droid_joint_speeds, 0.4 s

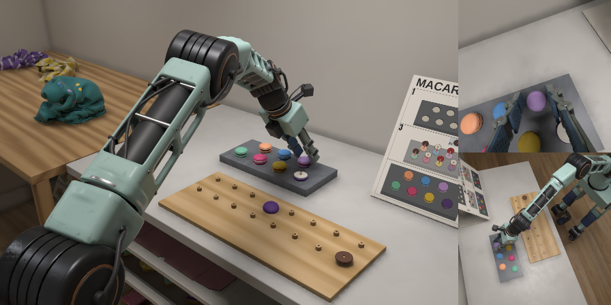R joints 2 58 13 60 -39 37 -132, 823 -6 859, 52 -19 -83, -34 -94 0, 42. Torso joints 275. Camera -259 -383 1421, 78 43 -44, 47 -88 -3

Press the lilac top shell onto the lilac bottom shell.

[0.01, -0.04, 0.02, 0.00, 0.01, 0.04, -0.02, 0.70, 0.000]
